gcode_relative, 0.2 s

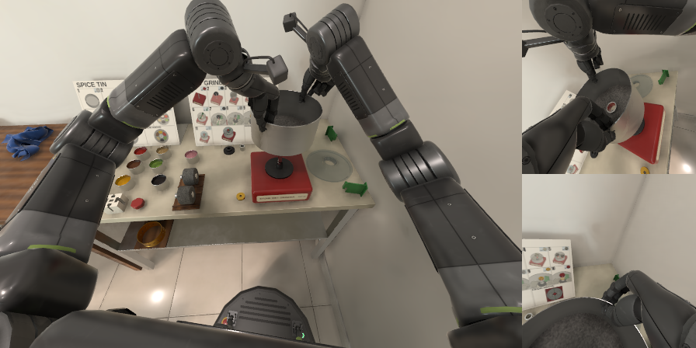R 639 -56 321, 18 29 -94, 86 -52 0, 0, tips 15 41 124, 24 52 125, 7 52 126, -10 43 56, -22 42 51. L 471 47 321, 0 0 -100, -86 52 0, 0, tips 13 -42 124, 20 -53 124, 6 -52 126, -10 -43 56, -22 -41 51. Base. Head 7 47. Camera 90 10 575, 65 8 -75, 12 -99 0

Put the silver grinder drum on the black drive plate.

T1 G91 G1 X0.0 Y-0.4 Z-3.7 A0.0 B0.0 C0.0 S0.5
T2 G91 G1 X0.0 Y0.3 Z-3.9
